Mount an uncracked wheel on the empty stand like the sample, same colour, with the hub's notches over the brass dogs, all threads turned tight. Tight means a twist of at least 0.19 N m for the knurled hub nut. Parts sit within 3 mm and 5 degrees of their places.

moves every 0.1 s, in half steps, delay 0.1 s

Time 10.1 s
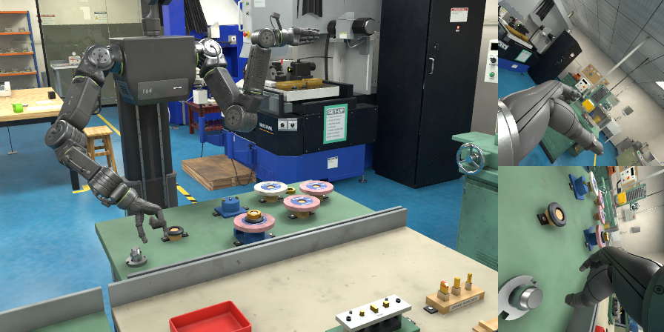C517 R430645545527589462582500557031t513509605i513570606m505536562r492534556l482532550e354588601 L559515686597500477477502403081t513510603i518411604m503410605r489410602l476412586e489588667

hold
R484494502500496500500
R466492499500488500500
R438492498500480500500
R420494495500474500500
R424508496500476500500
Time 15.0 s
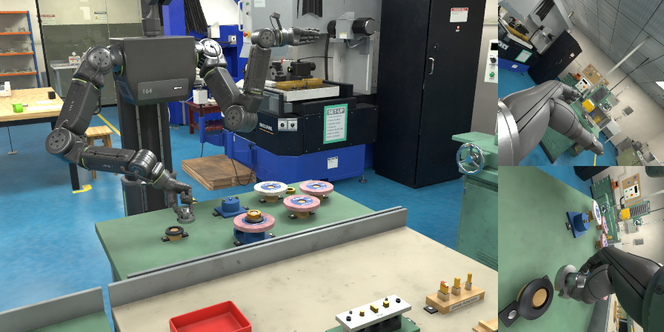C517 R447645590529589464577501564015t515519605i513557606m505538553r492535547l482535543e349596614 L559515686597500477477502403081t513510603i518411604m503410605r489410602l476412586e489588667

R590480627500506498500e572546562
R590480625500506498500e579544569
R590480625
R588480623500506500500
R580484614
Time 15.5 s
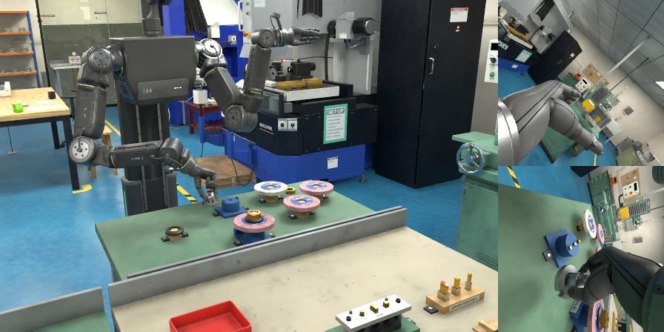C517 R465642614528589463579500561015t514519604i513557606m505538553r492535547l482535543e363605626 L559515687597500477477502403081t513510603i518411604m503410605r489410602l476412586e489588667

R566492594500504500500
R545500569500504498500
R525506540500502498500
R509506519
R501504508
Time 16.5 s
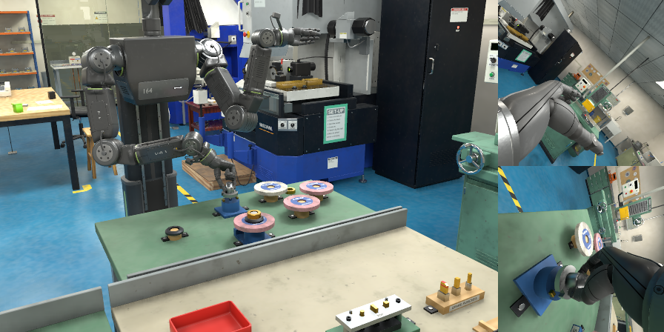C517 R479642633527589462581500559015t513519604i513557606m505538553r491536547l482535543e375609638 L559515687597500477477502403081t513510603i518411604m503410605r489410602l476412586e489588667

R498500498498496500500
R501504496498494500500
R501508496498494500500
R500510498
R498512500
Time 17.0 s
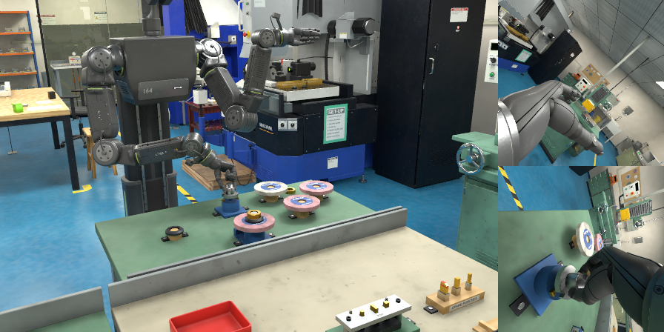C517 R479643632528588462580500561015t513519604i513557606m505538553r491536547l482535543e376608636 L559515687597500477477502403081t513510603i518411604m503410605r489410602l476412586e489588667

R496512501
R496512501
R496512501
R496512501
R498498502t503523493
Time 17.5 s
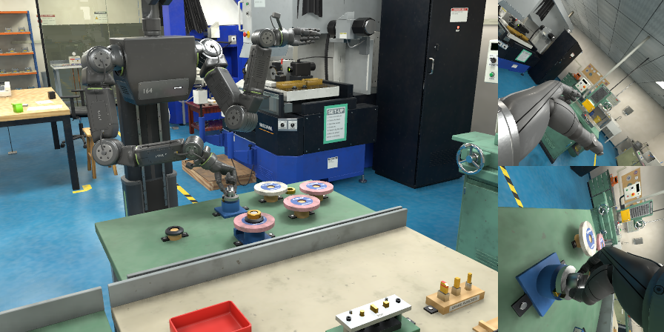C517 R479645632529588462579500561015t511520604i513557606m505538553r491536547l482535543e376608636 L559515687597500477477502403081t513510603i518411604m503410605r489410602l476412586e489588667

R498494502
hold
hold
hold
hold
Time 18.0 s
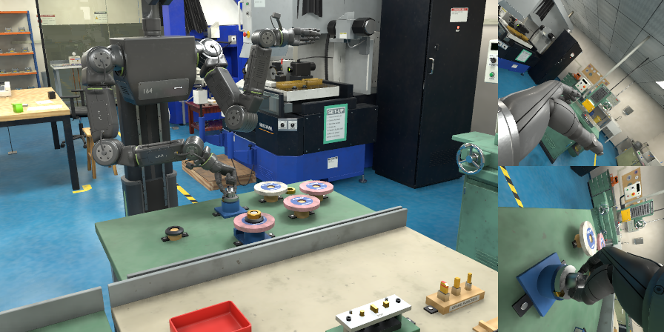C517 R479645632528588462579500561015t513519604i513557606m505538553r491536547l482535543e376608636 L559515687597500477477502403081t513510603i518411604m503410605r489410602l476412586e489588667

hold
hold
R498500502
R498502502
hold
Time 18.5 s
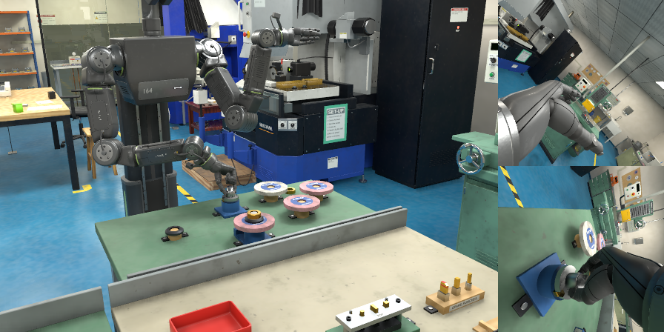C517 R479645632528588462579500561015t513519604i513557606m505538553r491536547l482535543e376608636 L559515687597500477477502403081t513510603i518411604m503410605r489410602l476412586e489588667

R498502502
R498502502
R498502502
R498502502
R498502502
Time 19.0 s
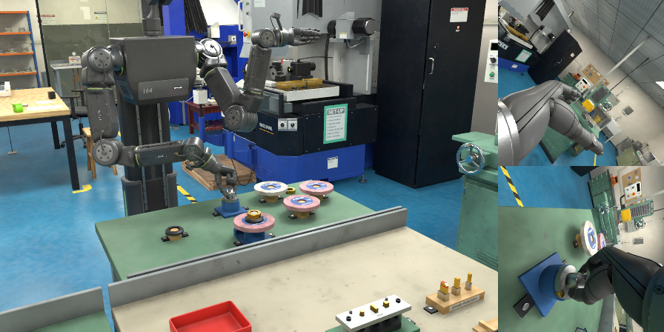C517 R479646632528588462579501561015t513519604i513557606m505538553r491536547l482535543e376608636 L559515687597500477477502403081t513510603i518411604m503410605r489410602l476412586e489588667

R498504502
R498502502
hold
R498500502
R498498502
R498496502
R500496502
R500494500
hold
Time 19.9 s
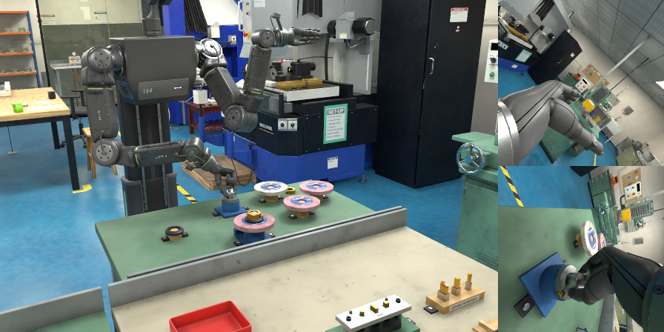C517 R479647632528588462579500561015t513519604i513557605m505538553r491536547l482535543e375608636 L559515687597500477477502403081t513510603i518411604m503410605r489410602l476412586e489588667

hold
R496492499
hold
R496496499
R496500501
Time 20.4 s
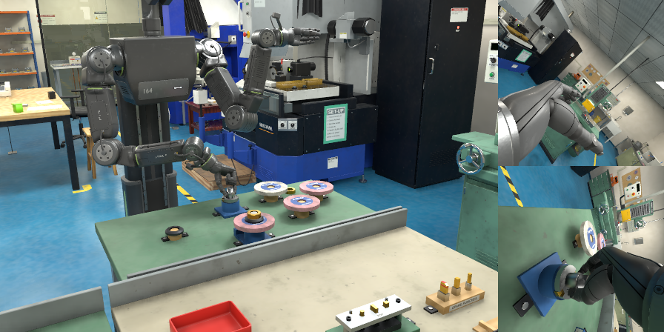C517 R479646632529588462579500561015t514519604i513557606m505538553r491536547l482535543e376608636 L559515687597500477477502403081t513510603i518411604m503410605r489410602l476412586e489588667

R496502501
R496504501
hold
R498504502
hold
R496502499
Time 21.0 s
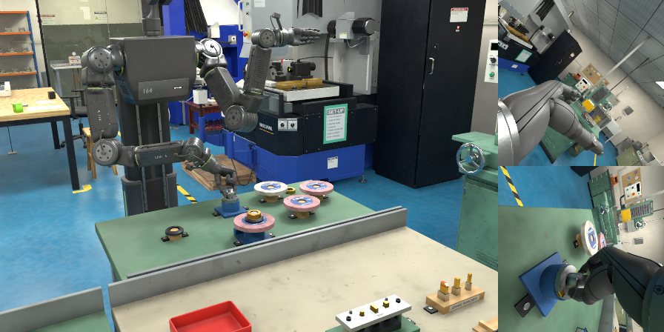C517 R479647632529588462579500561015t513519604i513557605m505538553r491536547l482535543e375608636 L559515687597500477477502403081t513510603i518411604m503410605r489410602l476412586e489588667

R496500499
R496498501
hold
R497496504
R497494504
hold
R499494506
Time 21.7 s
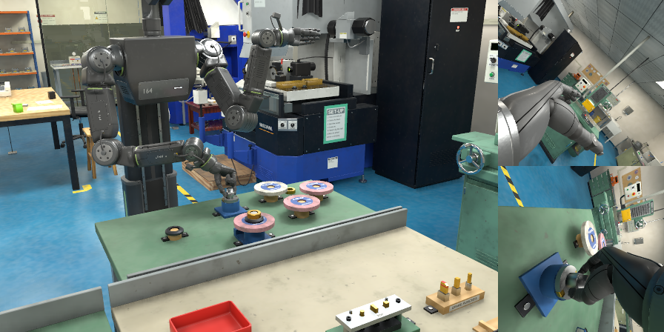C517 R479647632528588462579501561015t513519604i513557606m505538553r491536547l482535543e375608636 L559515687597500477477502403081t513510603i518411604m503410605r489410602l476412586e489588667

R501494506
hold
R499498504
R498500502
R498502502500498500500
